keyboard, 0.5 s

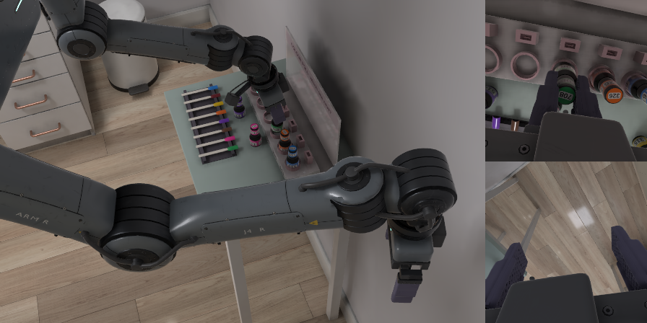R 176 806 415, 0 100 0, -7 0 -100, 94. L 7 1068 965, 20 98 6, 30 0 -95, 20. Base. Camera 1162, -6 79 61, 100 7 0

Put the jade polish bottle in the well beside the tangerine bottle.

L> d1 f17 z16
